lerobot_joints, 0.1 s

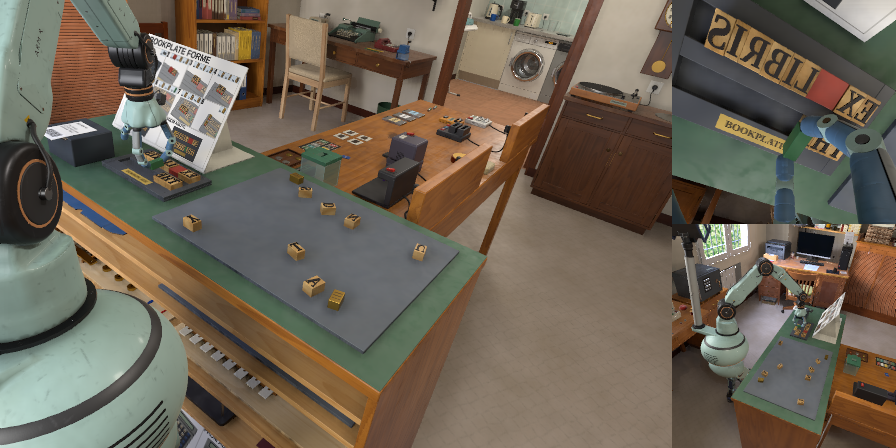R joints 52 34 94 2 43 130, 313 -447 927, -2 -10 -99, -100 5 2, 94, tips 0 -111 126, 23 13 148, -23 14 148. Torso joints 276. Base. Camera -586 164 1412, 43 -74 -51, -81 -57 14
{"j1.pos": 51.7, "j2.pos": 34.3, "j3.pos": 94.1, "j4.pos": 2.5, "j5.pos": 42.9, "j6.pos": 129.7, "grip.pos": 66, "thumb_x.pos": 0.0, "thumb_y.pos": -111.4, "thumb_z.pos": 126.2, "index_x.pos": 23.0, "index_y.pos": 13.0, "index_z.pos": 147.8, "middle_x.pos": -23.0, "middle_y.pos": 14.3, "middle_z.pos": 147.7, "t1.pos": 275.8, "forward.pos": 0.0, "left.pos": 0.0, "turn_left.pos": 0.0}

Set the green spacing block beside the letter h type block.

{"j1.pos": 51.6, "j2.pos": 35.3, "j3.pos": 94.2, "j4.pos": 2.6, "j5.pos": 41.4, "j6.pos": 129.8, "grip.pos": 55, "thumb_x.pos": 0.0, "thumb_y.pos": -111.3, "thumb_z.pos": 126.2, "index_x.pos": 16.2, "index_y.pos": 12.3, "index_z.pos": 146.1, "middle_x.pos": -16.4, "middle_y.pos": 13.6, "middle_z.pos": 146.0, "t1.pos": 275.8, "forward.pos": 0.0, "left.pos": 0.0, "turn_left.pos": 0.0}
